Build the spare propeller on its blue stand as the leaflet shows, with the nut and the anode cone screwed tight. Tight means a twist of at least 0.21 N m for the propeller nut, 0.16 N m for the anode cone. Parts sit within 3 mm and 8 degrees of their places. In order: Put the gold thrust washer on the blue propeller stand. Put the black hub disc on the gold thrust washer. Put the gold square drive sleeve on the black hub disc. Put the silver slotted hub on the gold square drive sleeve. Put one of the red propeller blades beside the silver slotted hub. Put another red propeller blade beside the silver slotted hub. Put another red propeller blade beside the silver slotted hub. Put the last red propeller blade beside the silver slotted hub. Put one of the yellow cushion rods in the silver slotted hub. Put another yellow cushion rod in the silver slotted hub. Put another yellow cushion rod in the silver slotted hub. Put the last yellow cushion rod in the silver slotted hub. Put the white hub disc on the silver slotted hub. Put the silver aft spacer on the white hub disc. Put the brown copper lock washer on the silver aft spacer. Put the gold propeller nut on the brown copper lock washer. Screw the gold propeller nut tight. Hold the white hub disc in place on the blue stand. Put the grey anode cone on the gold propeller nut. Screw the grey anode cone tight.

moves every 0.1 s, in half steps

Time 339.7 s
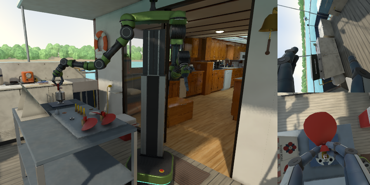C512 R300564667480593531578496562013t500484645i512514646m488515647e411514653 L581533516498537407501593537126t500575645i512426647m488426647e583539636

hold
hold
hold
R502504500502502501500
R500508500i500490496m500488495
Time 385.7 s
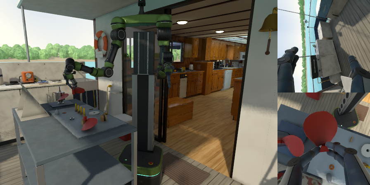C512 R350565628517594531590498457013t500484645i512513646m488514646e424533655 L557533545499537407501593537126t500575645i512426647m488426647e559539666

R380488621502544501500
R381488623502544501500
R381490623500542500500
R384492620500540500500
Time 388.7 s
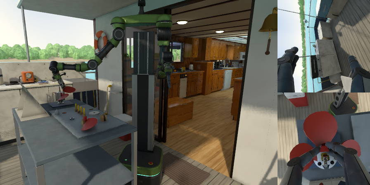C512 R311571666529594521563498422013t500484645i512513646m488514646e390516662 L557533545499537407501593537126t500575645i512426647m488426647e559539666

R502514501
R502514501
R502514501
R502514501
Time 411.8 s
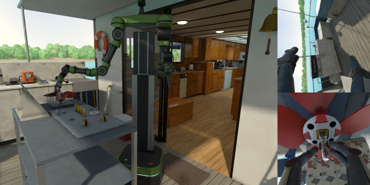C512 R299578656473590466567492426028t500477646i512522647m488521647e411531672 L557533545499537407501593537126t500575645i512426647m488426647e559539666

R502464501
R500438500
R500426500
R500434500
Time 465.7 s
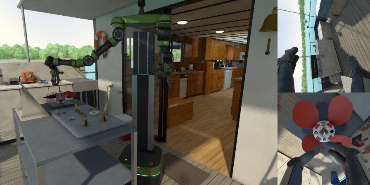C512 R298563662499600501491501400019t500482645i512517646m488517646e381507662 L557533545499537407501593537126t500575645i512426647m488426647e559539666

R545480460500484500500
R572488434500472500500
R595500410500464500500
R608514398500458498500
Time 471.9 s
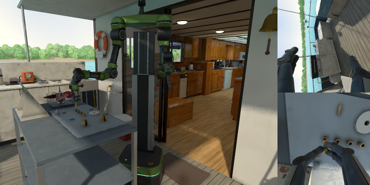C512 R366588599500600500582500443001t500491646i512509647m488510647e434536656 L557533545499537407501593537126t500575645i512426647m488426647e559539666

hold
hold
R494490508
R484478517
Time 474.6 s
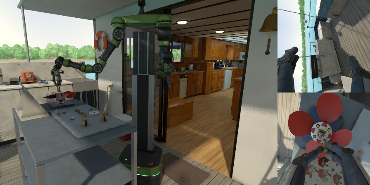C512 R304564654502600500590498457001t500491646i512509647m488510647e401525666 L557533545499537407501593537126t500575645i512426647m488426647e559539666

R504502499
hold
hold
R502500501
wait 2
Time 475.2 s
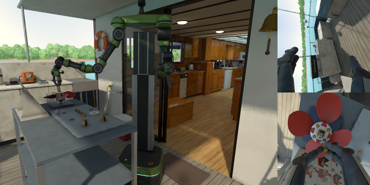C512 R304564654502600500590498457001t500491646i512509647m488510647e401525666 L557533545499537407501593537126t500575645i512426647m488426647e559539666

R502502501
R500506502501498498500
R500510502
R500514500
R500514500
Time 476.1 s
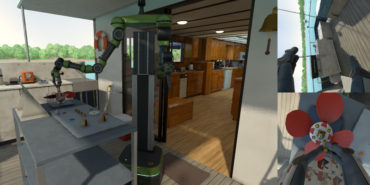C512 R304567654503600501591498458001t500491646i512509647m488510647e401525666 L557533545499537407501593537126t500575645i512426647m488426647e559539666

R502516501
R502514501
R502514501
R500514502
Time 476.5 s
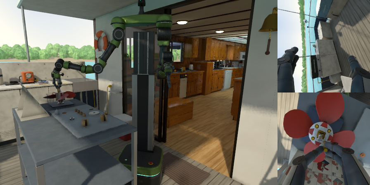C512 R304570654503600501591498458001t500491646i512509647m488510647e402525666 L557533545499537407501593537126t500575645i512426647m488426647e559539666

R500516502
R502516501
R502516500
R502514500
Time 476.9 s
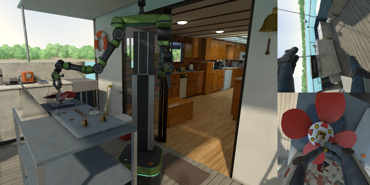C512 R304572654503600501591498458001t500491646i512509647m488510647e402525666 L557533545499537407501593537126t500575645i512426647m488426647e559539666

R500514500
R500514502
R502516501
R502514501
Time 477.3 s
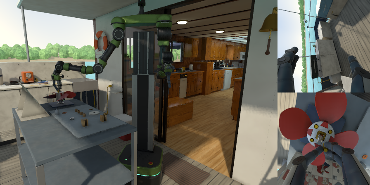C512 R304574654503600501591498458001t500491646i512509647m488510647e402525666 L557533545499537407501593537126t500575645i512426647m488426647e559539666

R502514501
R500514500
R502516501
R502516501
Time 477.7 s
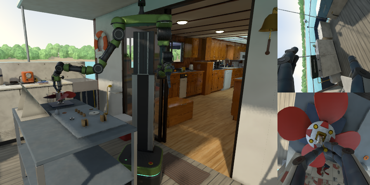C512 R304576654503600501591498458001t500491646i512509647m488510647e402525666 L557533545499537407501593537126t500575645i512426647m488426647e559539666

R502516501
hold
R500508500
hold
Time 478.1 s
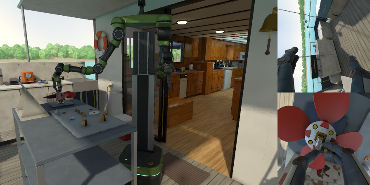C512 R304579654503600501591498458001t500491646i512509647m488510647e402525666 L557533545499537407501593537126t500575645i512426647m488426647e559539666

hold
hold
Ri500498499
Rt500500499i500501499m500499499
Rt500494500i500505500m500503500
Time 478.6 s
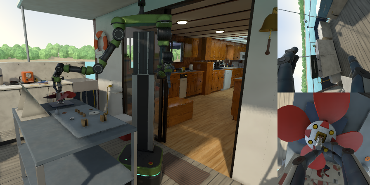C512 R304579654503600501591498458001t500492646i512509647m488510647e402525666 L557533545499537407501593537126t500575645i512426647m488426647e559539666

Rt500491500i500507500m500506500
R502500501t500491500i500507500m500507500
Ri500505500m500506500
Rm500503500
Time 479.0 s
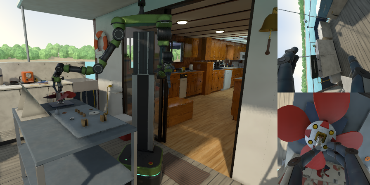C512 R304579654503600501591498458017t500482646i512516647m488517647e402525666 L557533545499537407501593537126t500575645i512426647m488426647e559539666

Ri500501500
Rm500499500
R502490501
R502474501t500501500
R500446502
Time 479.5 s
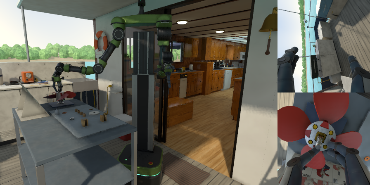C512 R304577654503600501591498458019t500481646i512517647m488517647e402525666 L557533545499537407501593537126t500575645i512426647m488426647e559539666

R500424500
R500424500
R502440501
R502466501
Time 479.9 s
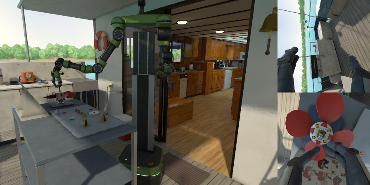C512 R304567654502600501591498458018t500482646i512517647m488517647e401525666 L557533545499537407501593537126t500575645i512426647m488426647e559539666

hold
hold
hold
hold
R513496493t500491500i500508500m500509500
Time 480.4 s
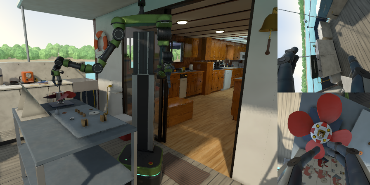C512 R304564654503600501591498458018t500482646i512517647m488517647e401524666 L557533545499537407501593537126t500575645i512426647m488426647e559539666

R529494482500502500500t500483500i500516500m500517500
R558498460t500476500i500524500m500524500
R589508442500504502500t500473500i500527500m500527500
R613520424500504500500t500478500i500523500m500523500
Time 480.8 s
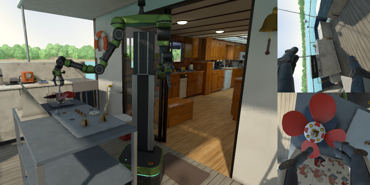C512 R311563649502600501590498457062t500460646i512539647m488538647e406527664 L557533546499537407501593537126t500575645i512426647m488426647e559539666

R627528414500504500500
R632534411498504500500
R634538410
R634540410498500500500
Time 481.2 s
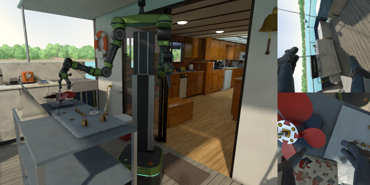C512 R332568635501600500589499455090t500446646i512553647m488553647e422534663 L557533545499537407501593537126t500575645i512426647m488426647e559539666

R632542411
R632544411500496498500
R632544411500494498500
R632546411500490498500
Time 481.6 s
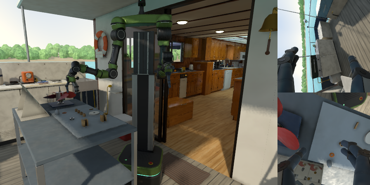C512 R354575620501600500590499456090t500446646i512553647m488553647e435537665 L557533545499537407501593537126t500575645i512426647m488426647e559539666

R632548411500490500500
R630550411498488500500
R630550411498488500500
R631552413498486499500
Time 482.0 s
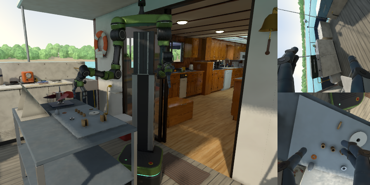C512 R376583605500600500592500462090t500446646i512553647m488553647e443539667 L557533545499537407501593537126t500575645i512426647m488426647e559539666

R629554414500486498500
R625554417500486498500
R618556421500486498500
R602552431498488499500
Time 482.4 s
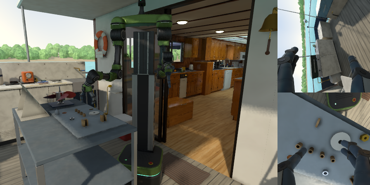C512 R396591592500600501595500469090t500446646i512553647m488553647e446539666 L557533545499537407501593537126t500575645i512426647m488426647e559539666

R581548444498490499500
R556538461
R533528477
R518518489500498498500
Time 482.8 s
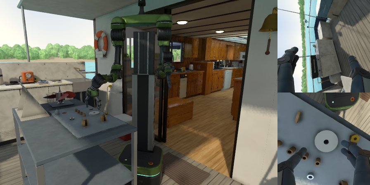C512 R408598584500600500596500473090t500446646i512553647m488553647e447538662 L557533545499537407501593537126t500575645i512426647m488426647e559539666

R507510496
hold
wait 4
R499502502
hold
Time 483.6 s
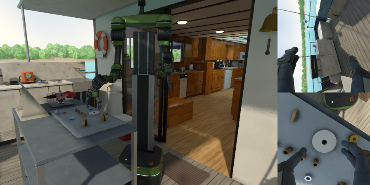C512 R409599583501600500597499474090t500446646i512553647m488553647e447538662 L557533545499537407501593537126t500575645i512426647m488426647e559539666

hold
hold
R502510501
R502520501
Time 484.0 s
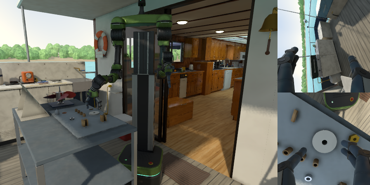C512 R408600583501600500597499474090t500446646i512553647m488553647e447538662 L557533545499537407501593537126t500575645i512426647m488426647e559539666

R504534501498500500500
R504540501
R504542501
R502538501
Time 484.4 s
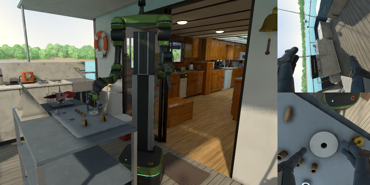C512 R409605583501600499597499474090t500446646i512553647m488553647e447538662 L557533545499537407501593537126t500575645i512426647m488426647e559539666

R500530502
R500520502
R500512500
hold
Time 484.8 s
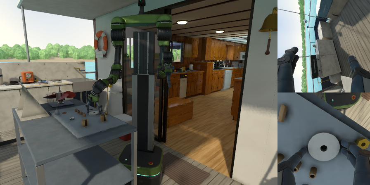C512 R409609583501600499597499474090t500446646i512553647m488553647e447538662 L557533545499537407501593537126t500575645i512426647m488426647e559539666

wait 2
Rt500503500i500497500m500497500
Rt500504500i500496500m500496500
Rm500496500
Rt500504500i500496500m500496500
Rt500504500i500496500m500496500
Rt500504500i500495500m500495500
Rt500504500i500495500m500495500
R500502502t500505500i500495500m500495500
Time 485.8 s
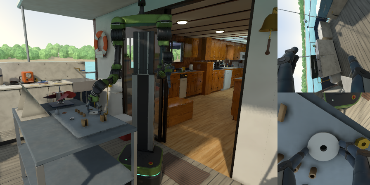C512 R409609583501600499597499474076t500452646i512545647m488545647e447538661 L557533545499537407501593537126t500575645i512426647m488426647e559539666

Rt500500499i500495500m500500499
Ri500499500
Rt500504500i500497500m500497500
Rt500509500i500495500m500494500
Rt500511500i500493500m500492500
Rt500509500
R500500502t500510500i500491500m500491500
R500496502
R500488502
R500474502
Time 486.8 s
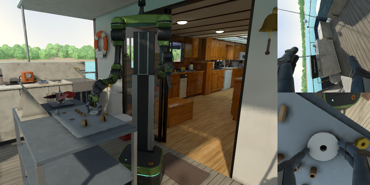C512 R409608583501600499597499474073t500454645i512544647m488544646e447538662 L557533545499537407501593537126t500575645i512426647m488426647e559539666

R500464502
R500462500
R500470500
R500482502
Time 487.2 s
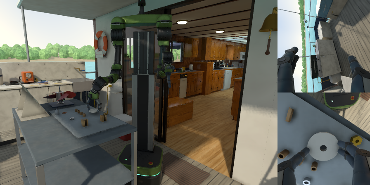C512 R409603583501600499597499474073t500454645i512544647m488544647e447538662 L557533545499537407501593537126t500575645i512426647m488426647e559539666

hold
hold
hold
R492490508
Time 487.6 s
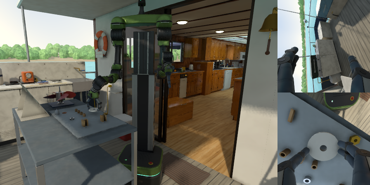C512 R409602583501600499597499474073t500454645i512544647m488544647e447538663 L557533545499537407501593537126t500575645i512426647m488426647e559539666

R480478518500502500500
R452460537500506500500
R424446558500508500500
R398438577500512500500
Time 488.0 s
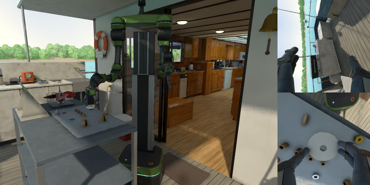C512 R403596588501600499596499472073t500454645i512544647m488544647e447539665 L557533545499537407501593537126t500575645i512426647m488426647e559539666

R385436591500514500500
R378436597500514502500
R374436598500514502500
R373440600500514502500
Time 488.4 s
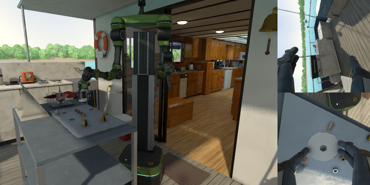C512 R383586603501600499594498465073t500454645i512544647m488544647e446539669 L557533545499537407501593537126t500575645i512426647m488426647e559539666

R371442601500514502500
R371444601500512502500
R369444601500512502500
R369446601
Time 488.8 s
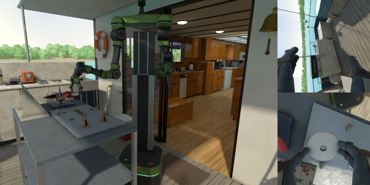C512 R359575620501600498590498457073t500454645i512544647m488544647e440539668 L557533545499537407501593537126t500575645i512426647m488426647e559539666

R369448601502508501500
R369450601
R369452601
R367454602
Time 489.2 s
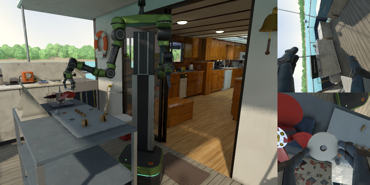C512 R337567636501600499589498455073t500454645i512544647m488544647e429536666 L557533545499537407501593537126t500575645i512426647m488426647e559539666

R369458603500500502500
R371464603500498502500
R378472597500496502500
R394482585
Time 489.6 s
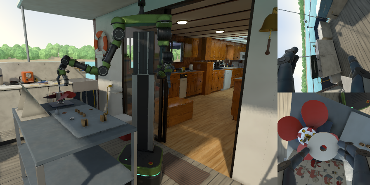C512 R316561652501600499590498456073t500454645i512544647m488544647e413531666 L557533545499537407501593537126t500575645i512426647m488426647e559539666

R412494570500496502500
R440506548
R464514530
R485514512500498502500
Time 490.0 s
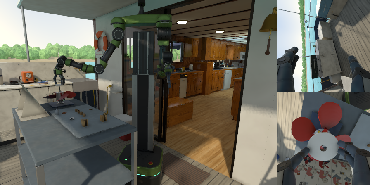C512 R306562660501600499590498457073t500454645i512544647m488544647e404527668 L557533546499537407501593537126t500575645i512426647m488426647e559539666

hold
hold
R502502501
hold
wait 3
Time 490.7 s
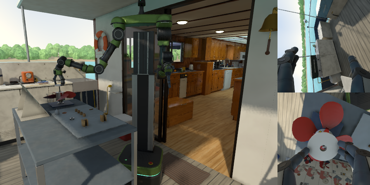C512 R305563660501600499591499458073t500454645i512544647m488544647e404527669 L557533545499537407501593537126t500575645i512426647m488426647e559539666

R504500499
hold
hold
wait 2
R500502502
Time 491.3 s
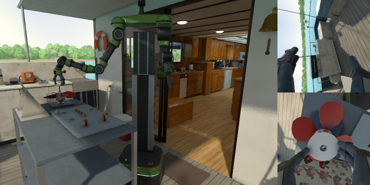C512 R306563660501600499591499458073t500454645i512544647m488544647e404527669 L557533545499537407501593537126t500575645i512426647m488426647e559539666

R500508502498500500500
R501514504
R502520501
R502526501
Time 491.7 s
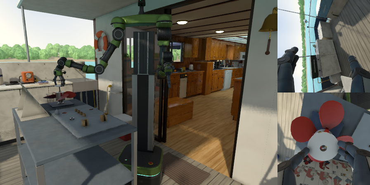C512 R306565660500600498591499458073t500454645i512544647m488544647e404527669 L557533545499537407501593537126t500575645i512426647m488426647e559539666

R502532501
R502540501
R500544502
R500542500
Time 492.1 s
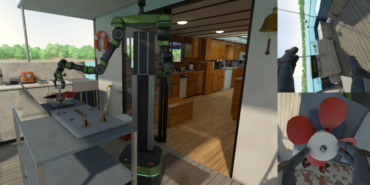C512 R306570661501600498591499458073t500454645i512544647m488544647e405527669 L557533545499537407501593537126t500575645i512426647m488426647e559539666

R502536500
R502532501
R502530501
R502526501
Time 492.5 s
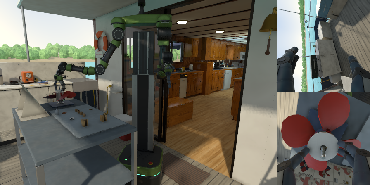C512 R306576660501600498591499458073t500454645i512544647m488544647e406528669 L557533545499537407501593537126t500575645i512426647m488426647e559539666

R502522501
hold
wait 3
Rt500505500i500496500m500496500
Rt500499500i500500501m500500501
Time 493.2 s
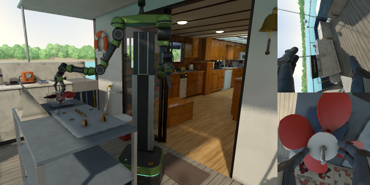C512 R306579661500600498591499458073t500454645i512544647m488544647e406528669 L557533545499537407501593537126t500575645i512426647m488426647e559539666

R500502500t500498500i500502500m500502500
Rt500497500i500503500m500503500
Rt500497500i500504500m500504500
Rt500494500i500507500m500507500
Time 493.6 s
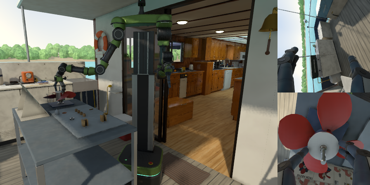C512 R306579660500600498591499458078t500451645i512546647m488546647e406528669 L557533545499537407501593537126t500575645i512426647m488426647e559539666

R502500501
Ri500504499
hold
hold
R502496501
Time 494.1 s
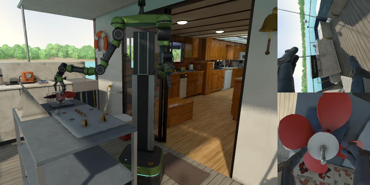C512 R306579661500600498591499458090t500446645i512552647m488553647e406528669 L557533545499537407501593537126t500575645i512426647m488426647e559539666

R502484500
R500462500
R500434500
R500422502
